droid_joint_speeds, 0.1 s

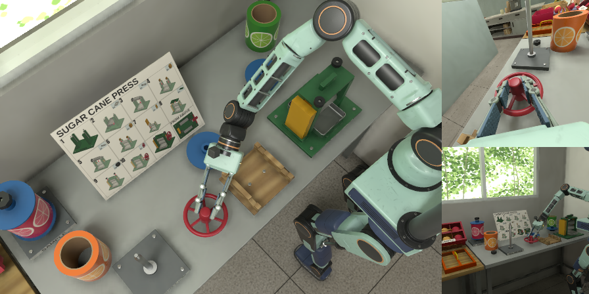R joints 1 72 42 101 40 34 41, 312 466 860, -44 77 -47, 86 50 2, 33. Torso joints 386. Base. Camera 42 625 1982, 32 -25 -91, -63 -78 -1

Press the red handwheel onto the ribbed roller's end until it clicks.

[0.04, -0.54, 0.13, 0.12, -0.08, 0.29, 0.12, 0.84, -0.001, 0.000, 0.000, 0.00]
